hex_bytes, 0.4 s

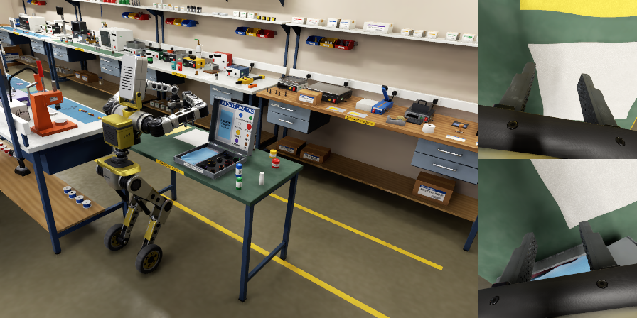R -307 876 2290, 7 99 -10, 80 0 60, 51. L -419 878 2435, 7 99 -10, 80 1 60, 51. Base. Camera 1019, 2 44 90, 100 -5 0

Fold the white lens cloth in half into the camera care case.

7BDBBE9BA7A872C5C18A477CA229C279571B5D08A7800800800
